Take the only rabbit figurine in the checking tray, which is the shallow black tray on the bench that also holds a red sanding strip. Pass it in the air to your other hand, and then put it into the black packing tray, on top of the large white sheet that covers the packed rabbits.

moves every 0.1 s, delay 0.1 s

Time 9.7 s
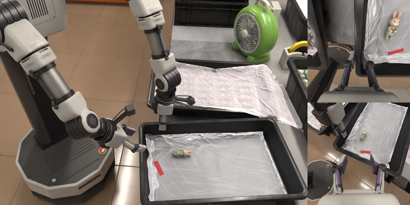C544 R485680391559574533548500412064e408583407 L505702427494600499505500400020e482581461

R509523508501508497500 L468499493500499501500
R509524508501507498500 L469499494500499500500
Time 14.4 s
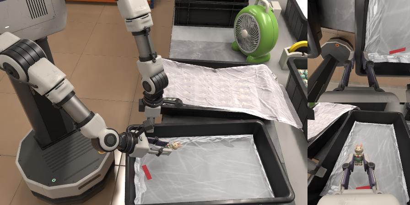C544 R508694395583550524528500404024e410615410 L495702425492600500505500400020e477579458

R515484505503500491500 L538500509500501498500
R509488504502500494500 L538500510500501498500
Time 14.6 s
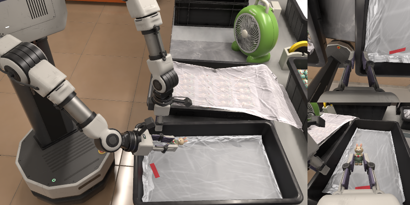C544 R513688395588540525528500404024e410618410 L505702427491600500502500400020e482581461

L538500510500501498500
L538500509500502499500
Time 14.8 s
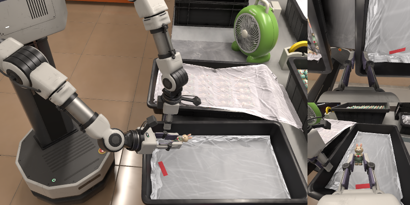C544 R516685396590535526528500404024e409621411 L513702429492600500500500400020e487583465

L538500509500502498500
L534500508500501498500
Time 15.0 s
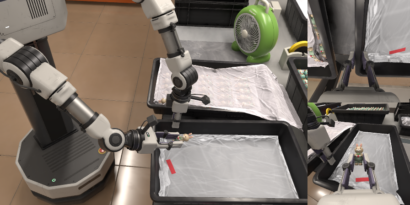C544 R516685396590534526528500404024e409621411 L521702431492600500497500400020e491586468

L527499507500500498500
L519499505
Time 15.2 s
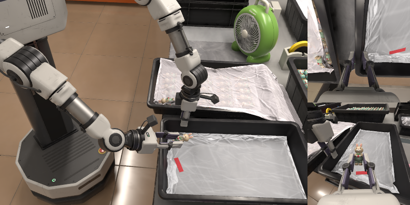C544 R516685396590534526528500404024e409621411 L529702433492600500495500400020e494590471

L512499503
L506499501500499499500
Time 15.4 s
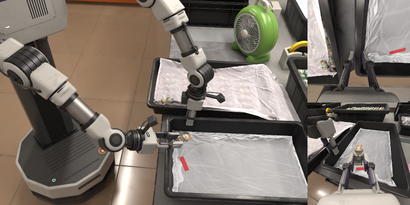C544 R517685396590535526528500404024e409621411 L533702434492600500494500400020e496592472

R497498502
L499499500
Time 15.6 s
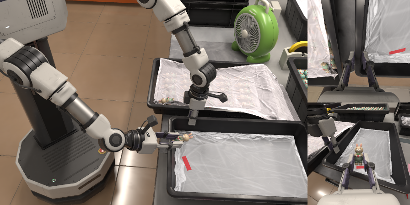C544 R516685396590535526528500404024e409621411 L535702434492600500494500400020e496593473

hold
R497498501
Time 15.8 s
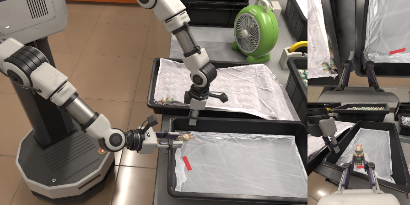C544 R517685396590535526528500404024e409621411 L535702434493600500494500400019e496593473

hold
hold
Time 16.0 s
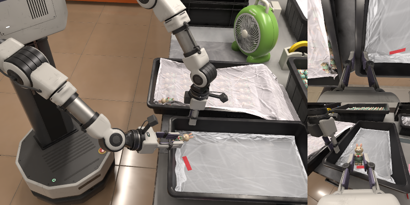C544 R517685396590535526528500404024e409621411 L535702434493600500494500400019e496593473

hold
hold
R496498501 L498500500
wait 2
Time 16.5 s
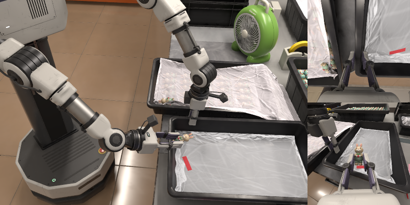C544 R517685396590535526528500404024e409621411 L535702434493600500494500400019e496593473

hold
L498500500501499500529
hold
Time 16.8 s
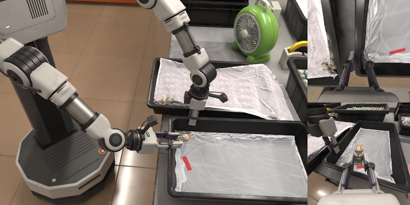C544 R516685396590535526528500404024e409621411 L535702434493600500495500400019e496593473

hold
hold
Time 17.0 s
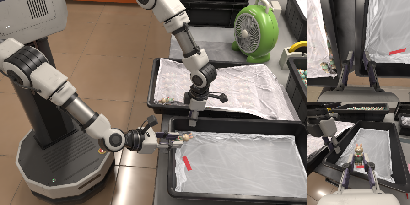C544 R517685396590535526528500404024e409621411 L535703434493600501495500400037e496593472

hold
hold
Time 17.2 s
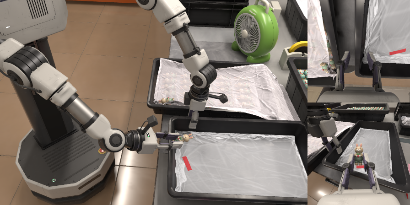C544 R517686395590535526528500404024e409621411 L535703434493600501495500400049e496593472

L499496501
L499491501
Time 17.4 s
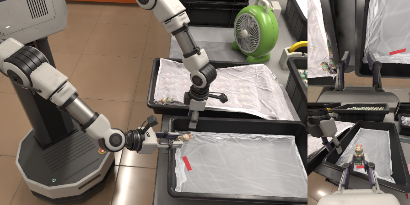C544 R517685396590535526528500404024e409621411 L535702434493600501495500400049e496593472

L499483501500500499500
L498475501
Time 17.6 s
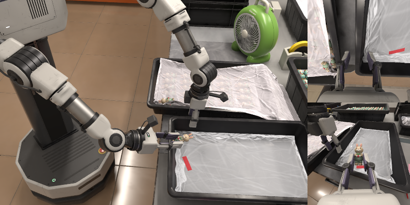C544 R517685396590535526528500404024e409621411 L535701434493600501495500400049e496592472

L498464500500498498500
L499455499500495495500
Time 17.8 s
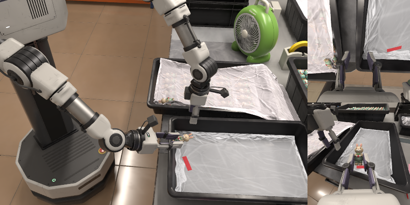C544 R517685396590535526528500404024e409621411 L535695434494600501496500400049e496587473

L498451493500492492500
L495452484501491491500
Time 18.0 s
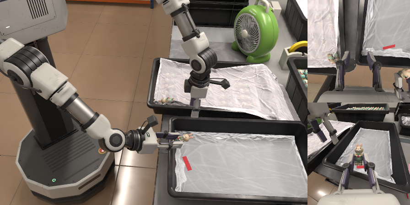C544 R517685396590535526528500404024e409621411 L536685433498600500500500400049e495579474

L493461471501491491500
L490477458501490491500
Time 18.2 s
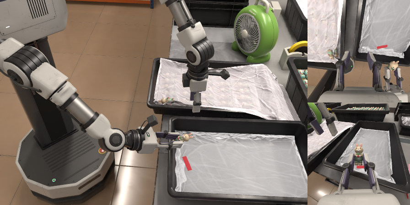C544 R517685396590535526528500404024e409621411 L535675429505600500507500400049e491570474

L489490450502490490500
L488498449502491490500
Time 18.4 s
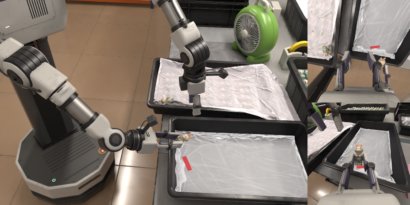C544 R516685396590535526528500404024e409621411 L533671420512599502515500401049e486569469

L487505452501491491500
L486514460501492492500
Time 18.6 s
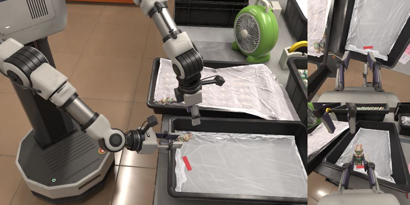C544 R517686395590535526528500404024e409621411 L530672409519598505521501402049e480574462

L487520471501495494500
L490522484500498497500
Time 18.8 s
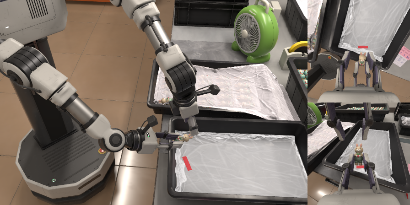C544 R517685396590535526528500404024e409621411 L527675400523597507527501404049e476583456

L493518494
L495513500
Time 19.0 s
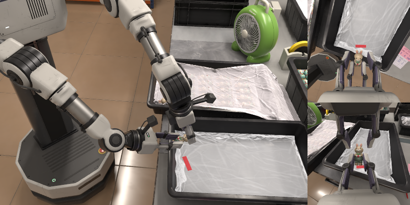C544 R517685395590535526528500404024e409621411 L526680398525597508528501404049e474590454

L497507501
hold
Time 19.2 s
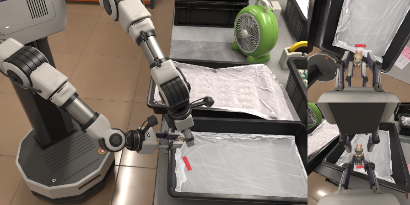C544 R517685396590535526528500404024e409621411 L525682397525597507528500404049e474593453

hold
hold
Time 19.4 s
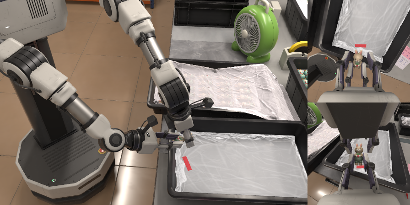C544 R516685395590535526528500404024e409621411 L525683397525597507527500404049e474594453

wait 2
L498498503
hold
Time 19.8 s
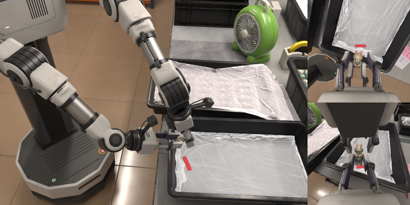C544 R516685395590535526528500404024e409621411 L525683397525597507527500404049e474593453

hold
L499499502
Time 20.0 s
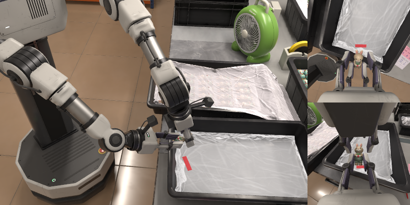C544 R517685396590535526528500404024e409621411 L525683398525597507527500404049e474593453

hold
L498499502500500500470
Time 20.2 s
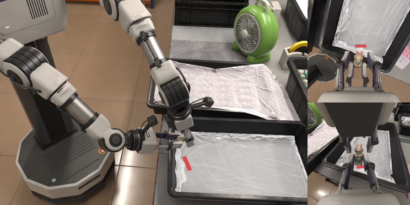C544 R517685396590535526528500404024e409621411 L525683398525597507527500404049e474593453

hold
hold
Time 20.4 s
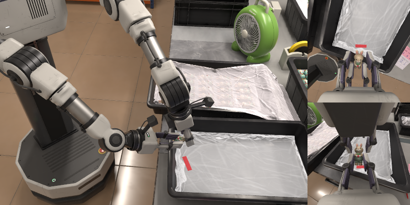C544 R517685396590535526528500404024e409621411 L525683398524597507527500404033e474593453

hold
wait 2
L498499501500500499490
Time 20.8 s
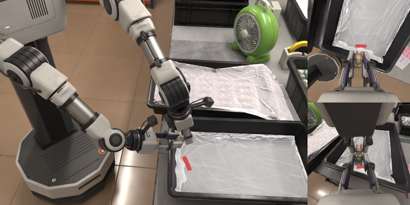C544 R517685396590535526528500404024e409621411 L525683398525597507527500404025e474593453

R497498502500500499532
hold
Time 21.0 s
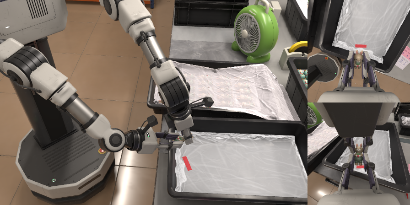C544 R517685396590535526528500404024e409621411 L525683398525597507527500404025e474592453

R496498502500500500500
hold
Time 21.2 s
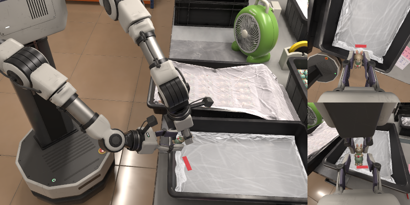C544 R517686396590534526528500404046e409621411 L525683398525597507527500404025e474592453

R496497501 L499498502
R489495500 L499498505
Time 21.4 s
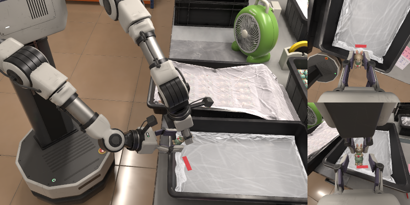C544 R516685396590534526528500404056e409621411 L525683398525597507527500404025e474592453

R479491498 L500498508
R468487496 L500498513
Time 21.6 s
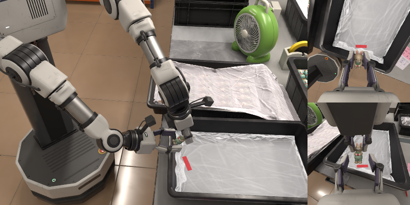C544 R515685395590534526528500404056e410618411 L526683398525597507527500404025e474592453

R461485494 L501497517500500501500
R460484494 L502497523500500502500
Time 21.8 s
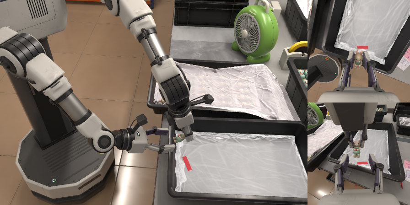C544 R509683394590534526527500404056e410609409 L526683401525597507528500404025e474589454

R463486494 L504497530499499502500
R471489496 L506497539499499503500
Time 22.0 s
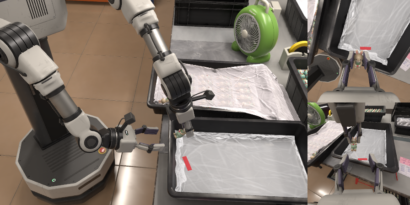C544 R499679393591534525527500404056e409600407 L527682407524597507528500404025e476585456

R479492497 L507497547499500505500
R488495499 L508496553499500506500
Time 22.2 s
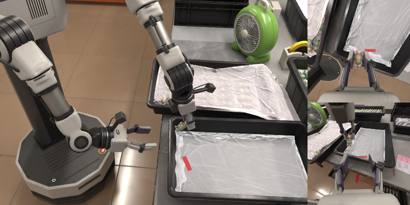C544 R495678392590534526527500404056e408594405 L528682413522597506528499404025e479579459

L509496554499500506500
R499498501 L509496555499500506500
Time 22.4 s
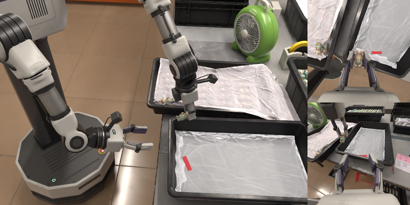C544 R492677391590534526528500404056e408592404 L531681426517598504528499404025e483573465

L509497555499500506500
L509497554499500506500
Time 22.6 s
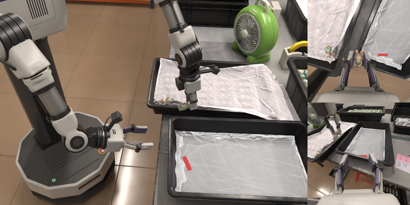C544 R492677391590534526528500404056e408592404 L533681438512599503528499404025e489568473

L509497554499500507500
R498499500 L509496554499500507500
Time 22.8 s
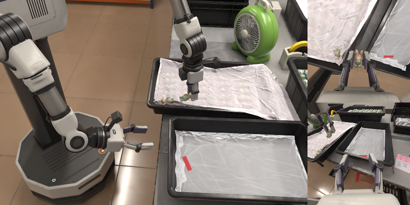C544 R492677391590534526528500404056e408592404 L535681449508600501528499404025e495565482

L509496554499500506500
L509499554500500506500
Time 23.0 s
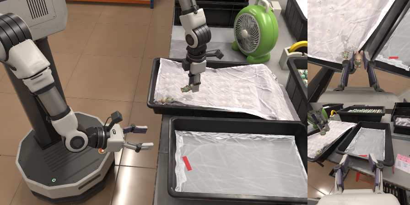C544 R492677391590534526528500404056e408592404 L537680460502600500528499404025e501563493

L509504554500500506500
L508514550500500506500
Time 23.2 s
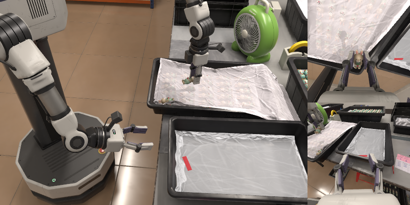C544 R492677391590534526528500404056e407592404 L539680471498600499528499404025e506562504

L507525545499500505500
L505535533500500505500
